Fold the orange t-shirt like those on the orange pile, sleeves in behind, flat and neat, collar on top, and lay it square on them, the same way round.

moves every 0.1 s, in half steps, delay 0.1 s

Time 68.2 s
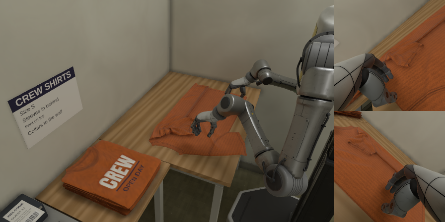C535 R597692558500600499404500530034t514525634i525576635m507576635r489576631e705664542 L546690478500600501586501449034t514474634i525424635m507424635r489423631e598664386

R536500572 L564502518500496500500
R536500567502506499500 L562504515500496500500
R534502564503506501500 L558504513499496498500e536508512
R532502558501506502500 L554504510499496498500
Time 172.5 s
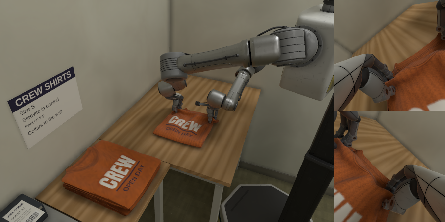C535 R558710532500600500521500598014t516535634i524566635m506564635r488558631e615637563 L512710553500600500458500409006t517459632i529439635m507436634r489440632e506601466

Rt505541479i497475489m500486494 Lt504466482i492522490m499512495r500502499
Rt505539480 L503506497t504465482m499513495r500503499
Rt505539480i498476489m500486494r500498500 Lt504465482i492523490
Rt505538480i498475489r500497500 Lt504465482i494525489m500514495r500503500
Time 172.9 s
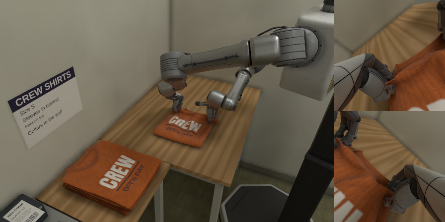C535 R558710532500600500521500598009t517539633i522564635m507564635r488560632e615637563 L513710553500600500458500409005t517459632i526438635m506436635r489442631e506601466

Rt505539480m498485494 Lt504464481m500514494
Rt505539480i501475489 Lt505464481i494526488m500514494r500502500
Rt505539480r501497499 Lt505463481m499514494r500502500
Rt505540479m500485493 Lt505463481
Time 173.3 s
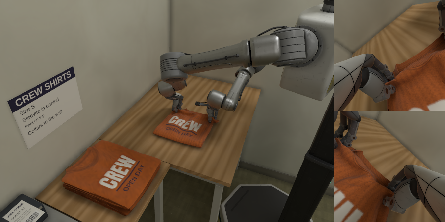C535 R558710532500600500521500598008t517538633i523564635m506563636r489559632e615637563 L513710553500600500458500409005t517459633i526440636m506437635r489444632e506601466

Rt505540479 Lt505462480m499514494r500502500
Rt505540479r500496499 Lt505462480i494526488m500515494
Rt505540479 Lt505462479
Rt505540479 L503508497t505461479i494527487m499515493r500502499
Rt505540479r500491496 Lt505461479m498515493
